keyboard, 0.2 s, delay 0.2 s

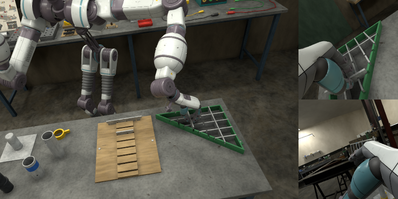R -747 403 798, 62 41 -67, -55 -38 -74, 119, tips 21 -14 152, 30 130 154, 6 130 155. L 138 844 754, 6 100 3, -99 7 -15, 0, tips 21 -47 153, 34 -67 154, 9 -68 154. Base. Camera 890, -6 68 73, 100 8 0

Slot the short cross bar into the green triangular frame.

L> f5 s1
